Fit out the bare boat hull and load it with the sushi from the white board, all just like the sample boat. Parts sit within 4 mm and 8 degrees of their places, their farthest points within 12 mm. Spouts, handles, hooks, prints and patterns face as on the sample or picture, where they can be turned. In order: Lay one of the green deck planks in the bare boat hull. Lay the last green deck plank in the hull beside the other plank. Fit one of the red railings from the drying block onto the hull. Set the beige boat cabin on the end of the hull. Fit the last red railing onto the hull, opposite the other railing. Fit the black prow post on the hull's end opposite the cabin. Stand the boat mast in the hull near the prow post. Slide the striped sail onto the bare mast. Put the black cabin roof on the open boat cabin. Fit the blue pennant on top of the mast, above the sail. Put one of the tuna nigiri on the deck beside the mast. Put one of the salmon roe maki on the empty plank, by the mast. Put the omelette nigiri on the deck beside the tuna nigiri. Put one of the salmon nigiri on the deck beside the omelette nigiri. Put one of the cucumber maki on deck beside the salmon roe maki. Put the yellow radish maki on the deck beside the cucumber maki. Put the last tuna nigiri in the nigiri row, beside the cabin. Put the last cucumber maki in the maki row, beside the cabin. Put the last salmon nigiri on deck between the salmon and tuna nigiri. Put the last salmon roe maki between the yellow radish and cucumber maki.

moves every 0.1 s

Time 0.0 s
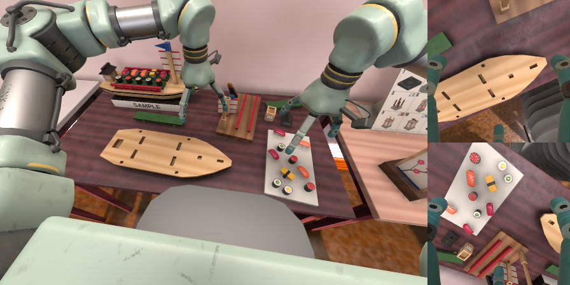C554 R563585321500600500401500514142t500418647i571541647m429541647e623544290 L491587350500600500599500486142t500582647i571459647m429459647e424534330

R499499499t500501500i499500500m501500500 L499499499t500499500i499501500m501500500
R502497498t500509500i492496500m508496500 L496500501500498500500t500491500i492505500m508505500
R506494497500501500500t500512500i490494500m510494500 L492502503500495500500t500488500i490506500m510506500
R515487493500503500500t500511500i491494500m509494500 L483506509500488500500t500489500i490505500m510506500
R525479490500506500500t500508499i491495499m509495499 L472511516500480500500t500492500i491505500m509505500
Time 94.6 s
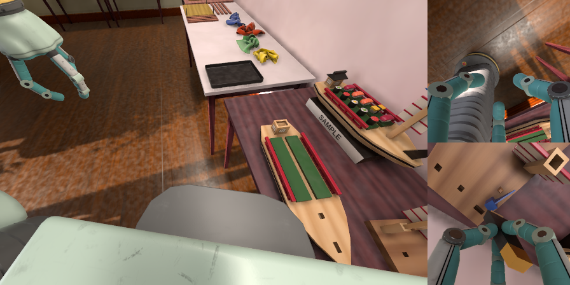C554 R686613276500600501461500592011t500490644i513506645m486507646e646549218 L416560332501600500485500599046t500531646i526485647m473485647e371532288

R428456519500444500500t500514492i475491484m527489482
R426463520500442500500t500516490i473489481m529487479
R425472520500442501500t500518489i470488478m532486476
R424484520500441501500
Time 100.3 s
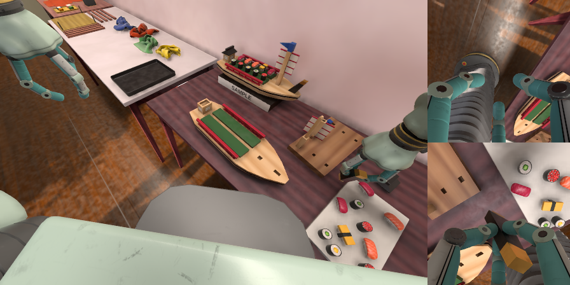C554 R603606300500600499456499410011t500490645i513507645m486507646e645565247 L417560332501600500485500599046t500531646i526485647m473485647e371532288

R487499502500490500500 L510505505500503500500
R473500506501478500500m531491479 L522511512500506500500t500495500e511499518
R459502510502468500500 L532517519500508500500t500495500i495503500m505503500e517498526
R444506514502456500500 L544524526500511500500t500495500i495503500m505503500e525501537
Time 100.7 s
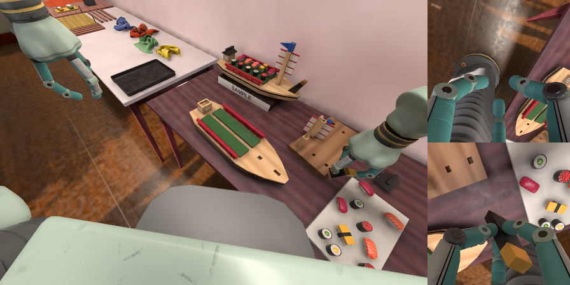C554 R594607303500600500480500402011t500490645i513507645m486507646e643566253 L424564337501600500492500600032t500524646i521488647m479488647e374531293

R435510517502449500500 L552530532500513500500t500495500i495503500
R432515518502446500500 L558534534500515500500t500495500i495503500m505503500
R435518517502449501500 L560537535501515500500t500495500i495503500m505503500
R445521513501456501500 L559539534501515500500t500495500i495503500m505503500
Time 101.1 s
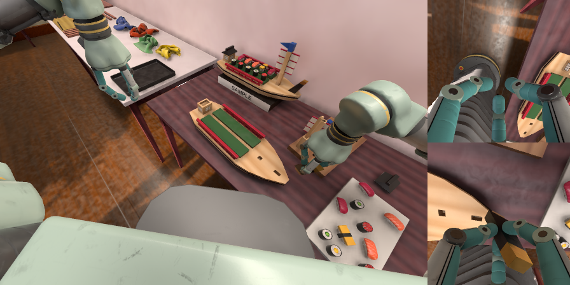C554 R572612308499600502538502407011t500490645i513507645m486507646e634570273 L442575348500600499508501600019t500518646i515492647m485491647e385534307

R456521509501466501500t499505498i471493482m532491478 L559540534501515499500t500495500i495503500m505503500
R470519506501476501500t499506497i470493480m533490476 L557542533501515499500t500495500i495503500m505503500
R481515503501485501500 L557544533501515499500t500495500i495503499m505503499
R491509501m532490477 L555546532501514500500t500495500i495503499m505503499
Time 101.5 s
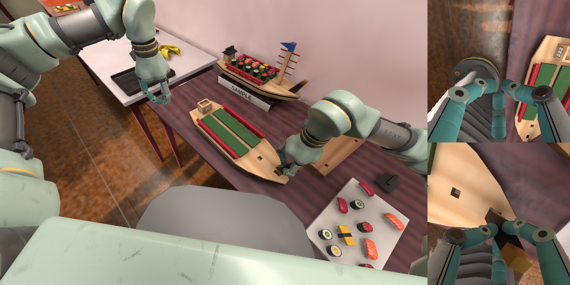C554 R562618311498600502562503421011t500490645i513507645m486507646e627574283 L461589359500600499525501597006t500512647i509495647m490494647e400540321

R496504500m531491478 L555547532501514500500t500495500i495503500m505503500
Ri469493480 L553548531501514500500t500495500i496502500m504502500
Rm532491478 L552549531501514500500t500495500i496502500m504502500
Rt499505498 L550550530501513500500t500497498i495503497m505502497
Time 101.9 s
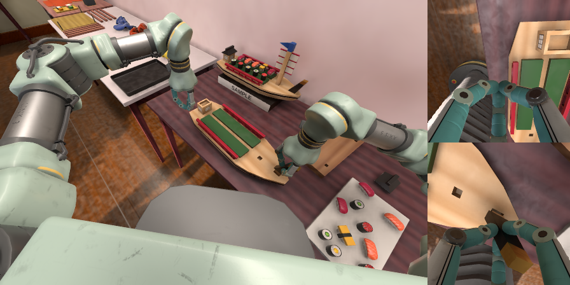C554 R561619311497600502563503422011t500490645i513507645m486508646e626575283 L479606370500600499540501592000t500508647i507496648m493496648e418548330

L547549528501512500500t500495498i493504497m506504497
L539544523501510500500i493504496m507504496
L530538518501508500500t500495498
L519531512501505499500m506503497
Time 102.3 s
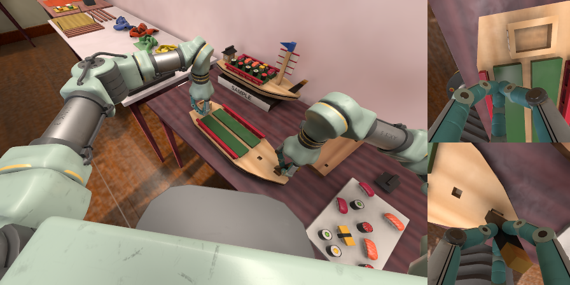C554 R561619311497600502563503422011t500490645i513507645m486508646e626575283 L491621378499600499550501587000t500508647i506496647m493496647e434557334

Rt499505498 L512526507501503499500
Rt499505498 L506520503
Rt499505498 L503515501501501500500
Rt499505498 L501511500
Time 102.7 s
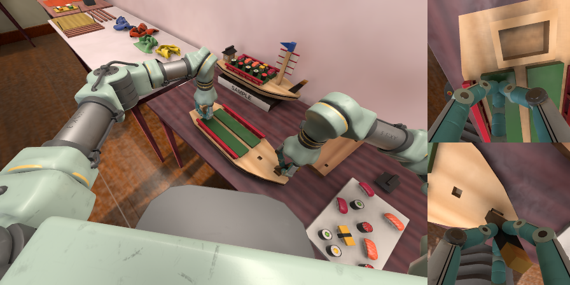C554 R561619311497600502563503422011t500490645i513507645m486508646e626575283 L494627379500600500552500586000t500507647i506496647m493496647e439561335

Rt499505498 L500508500
Rt499505498 L500506499
Rt499505498 L499506499t500492495i489507493m511507493
Ri469493479 L499507499t500482489i477514483m523513483
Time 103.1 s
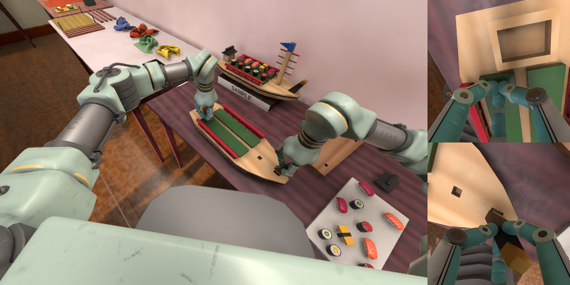C554 R561619311497600502563503422011t500490645i513507645m486508646e626575284 L494629380500600500552500585000t500507647i506497647m494497647e440563335

Lt500474482i468519471m532518471
Li468519471m532518471
hold
Lm531518472
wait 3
R499499501
Rt499504498
Rt499504498
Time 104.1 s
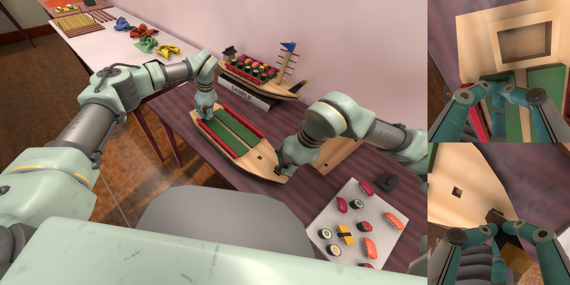C554 R561619311497600502563503422011t500490645i513507645m486508646e626575284 L494629380500600500552500585000t500506646i505497646m495497646e440563335

Rt499504498
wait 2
Rt499504498
R499501499501499501500t499504498
R500502499t499504498
R500503499502499502500t499504498
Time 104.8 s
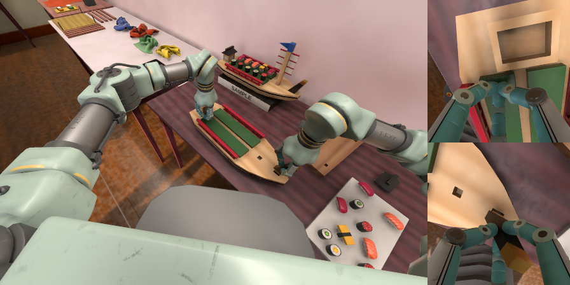C554 R561619311497600503563504422011t500490645i513507645m486508646e626576283 L494629380500600500552500585000t500506646i505497646m495497646e440563335

R500504499t499504498
R499505499t499504498
R499506499t499504498
R499506500t499504498
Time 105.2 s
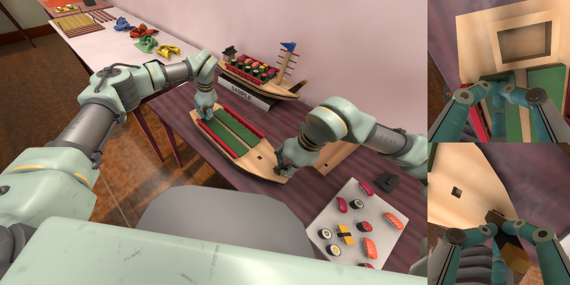C554 R561621311495600504563506423011t500490645i513507645m486507646e627577282 L494629380500600500552500585000t500506646i505497646m495497646e440563335

R500506500t499504498
R500506500t499504498
R500507500t499505498i469492479m533491477
R499508500t499508497i466491476m535489474
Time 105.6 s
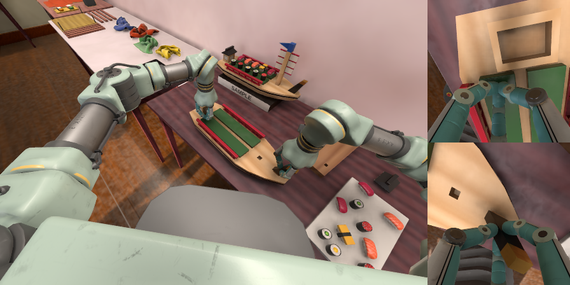C554 R561623311495600504563506423011t500490645i513507645m486508646e627578281 L494629381500600501552500585000t500506646i505497646m495497646e440563336

R499509500t499509496i466490475m535489473
R499509500t499508496i467491476m535489474
R499510500500500500500t499508496
R499510500t499507496
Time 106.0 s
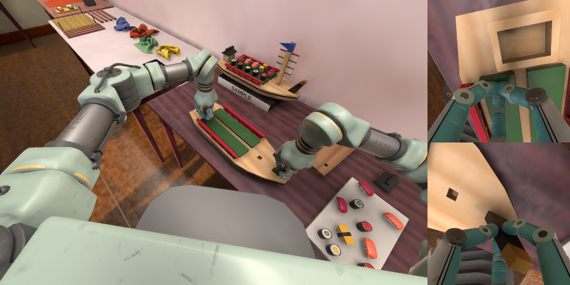C554 R561625312495600504563506423010t500491644i513507645m487508645e627579281 L494629381500600501552500585000t500506646i505497646m495497646e440563336

R499509500t499507497
Rt499507497i466492477
R500507499t500519488i472485480m528483479
hold
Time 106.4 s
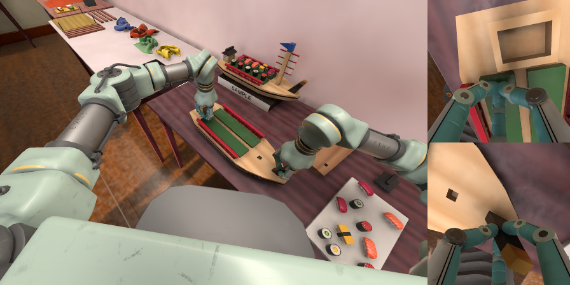C554 R561626312495600505563507423010t500491644i513506645m487508645e627580281 L494629381500600501552500585000t500506646i505497646m495497646e441563336

hold
R500502499t500509495i485493491m516493491 L498497498t500479485i473516476m527515476
R500497498t500498501i500502500m501502500 L496488496t500497494i491506490m510505490
R500496498t500497501i501503500m500503500 L489475492499499500500t500516500i514492499m487492499
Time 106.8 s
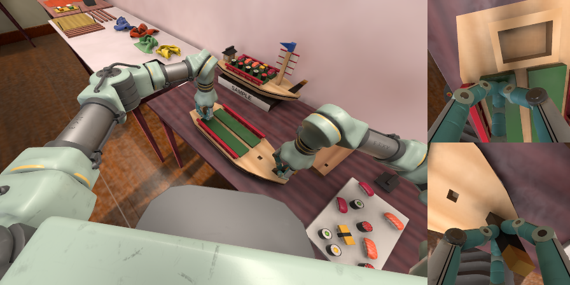C554 R561626312495600505563507423010t500492643i514504645m485505645e627579280 L494629380500600500552500585000t500507646i505497646m494497646e440562335

R500495498t500496501i502503500m499504500 L482461487500498500500t500522501i522487501m479487501e475480498
R499490498t500495501i502503500m498503500 L469451479500496500500t500521503e460477494
R499483498t500489501i506505500m495505500e499495504 L458446472500495500500t500513501
R499470499t500489501i506505501m493505500 L450444468500493500500
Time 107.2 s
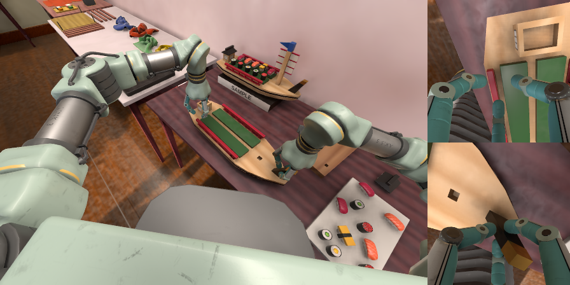C554 R561624311495600504563506423017t500487644i516508645m483509646e626578280 L488617375500600500550500587039t500528647i524486647m477486646e428555333

R500459500t500491502m496503501 L447444466500493500500
R504447505i502502502m499501501 L445445465499493500500
R510441511500501499500t500497501i500501501 L444446464499493500500
R521441523499502499500 L444447463499493500500
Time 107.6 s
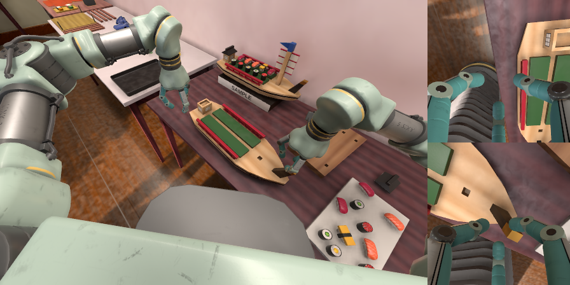C554 R563609312495600505563506423033t500477646i522512647m479512647e627569284 L468597364500600501542499591046t500531646i527484647m474484647e409545326

R532446534498503499500 L443448463499493500500
R542453543498504499500 L442450462499492500500
R547458548498505498500 L441452462499492500500
R549462550498505498500 L441455461499492500500
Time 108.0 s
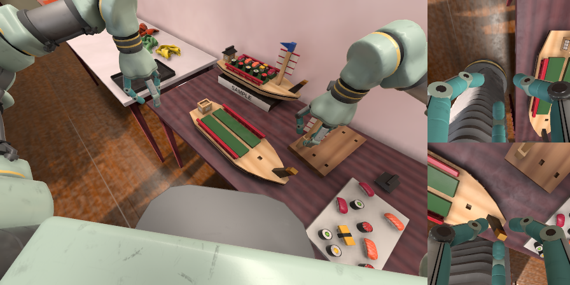C554 R572594323496600503561504421033t500475646i521512647m479512647e630555283 L452583353500600501535499594046t500531646i527484647m474484647e392536314

R548466550499505498500 L440457461499492500500
R544476547499504498500 L440460461499493500500
R539489541499503498500 L443463462500493501500
R530506530499502498500e492500510 L450468467500494501500
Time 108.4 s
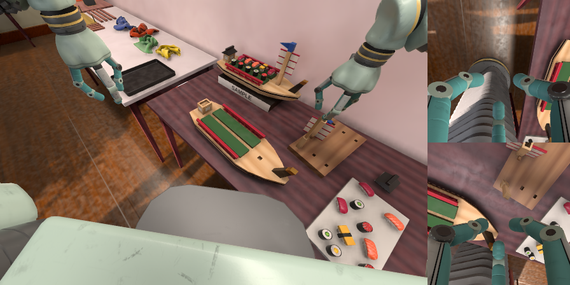C554 R588584339498600500556501417033t500475646i521512647m479512647e628545285 L432569341501600500527500596046t500531646i527484647m474484647e378531298

R521519520 L459474472500494501500
R512523510500501499500 L470481480499496500500
R506520505 L480487486499497500500
R502511501
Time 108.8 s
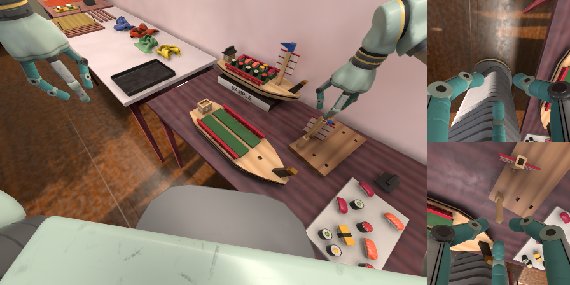C554 R595590347499600499555500417033t500475646i521512647m479512647e627548286 L418561332501600500521500598046t500531646i527484647m474484647e371530287

hold
R500501499 L499498498
hold
hold
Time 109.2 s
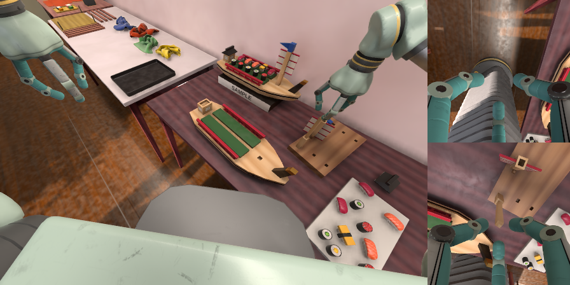C554 R595592347500600499555500416033t500475646i521512647m479512647e627549286 L417560331500600500520500598046t500531646i527484647m474484647e371530286

hold
hold
hold
R501499497
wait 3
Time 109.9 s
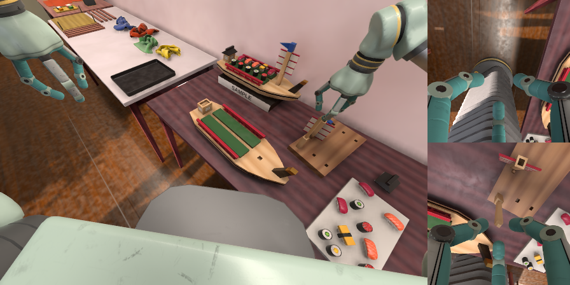C554 R595592347500600500555500416033t500475646i521512647m479512647e627550286 L417560331500600500520500598046t500531646i527484647m474484647e371530286

hold
R500504499
R500510499
R500518499500501499500
R501524499
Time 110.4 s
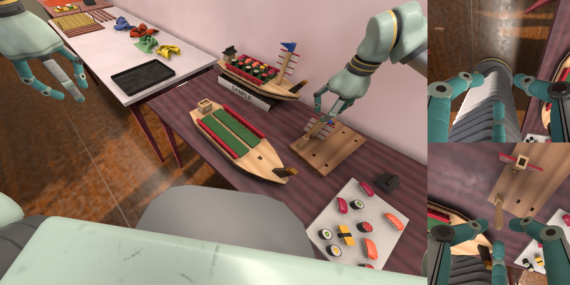C554 R595594347500600500555500416033t500475646i521512647m479512647e628551286 L417560331500600500520500598046t500531646i527484647m474484647e371530286

R501529498
R501532499501501500500
R501533498
R501534499501501500500
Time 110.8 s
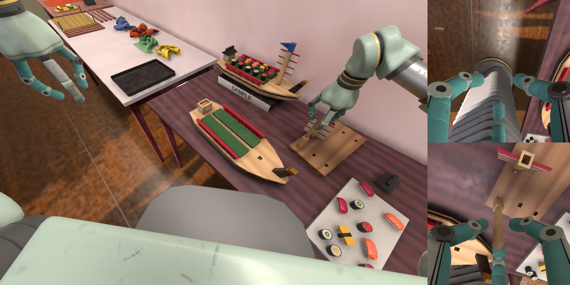C554 R595605347500600500554500416033t500475646i521512647m479512647e628557285 L417560331500600500520500598046t500531646i527484647m474484647e371530286

R501532499500501500500
R500530499500501500500
R500525499
R500520498500501500500
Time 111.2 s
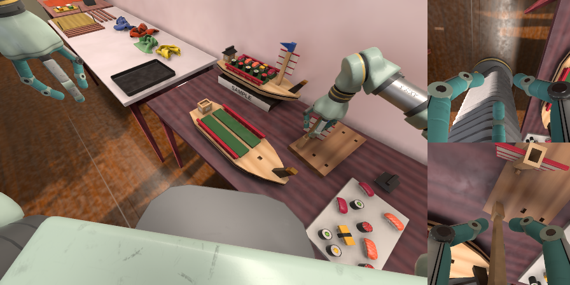C554 R595615347500600500553499415033t500475646i521512647m479512647e628564284 L417560331500600500520500598046t500531646i527484647m474484647e371530286

R500512498
hold
hold
hold
hold
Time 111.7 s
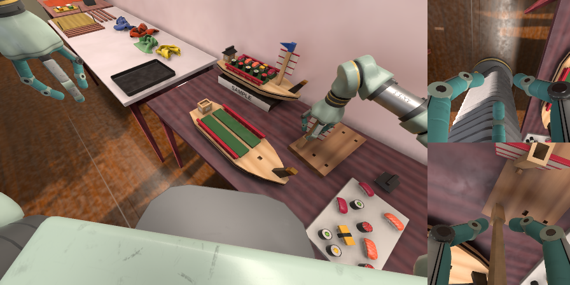C554 R595619346501600500552499415033t500475646i521512647m479512647e628566284 L417560331500600500520500598046t500531646i527484647m474484647e371530286

Rt500504500i496497500m504498500
hold
Rt500504500i496497500m504498500
Rt500504500i495498500m504497500
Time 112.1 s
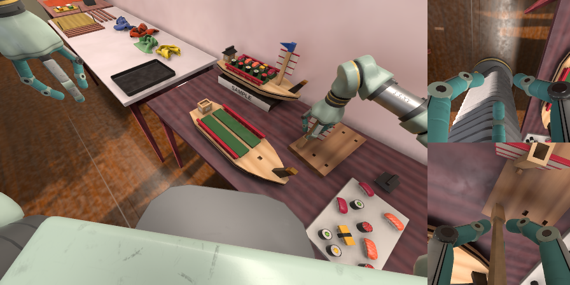C554 R595619346501600500552499415024t500480646i517510647m483510647e628566284 L417560331500600500520500598046t500531646i527484647m474484647e371530286

Rt500504500i495498500m504497500
Rt500504500i495498500m504497500
Rt500504500i495497500m505498500
Rt500504500i495497500m505498500
